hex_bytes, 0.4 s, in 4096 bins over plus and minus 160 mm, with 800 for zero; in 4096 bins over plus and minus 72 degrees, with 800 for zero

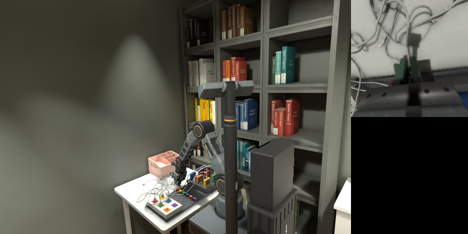R -30 724 1326, -21 95 24, 75 0 67, 10. Base. Camera 762, -1 18 98, 100 6 0

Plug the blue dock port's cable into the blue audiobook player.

7E2800830800800800E76800800800
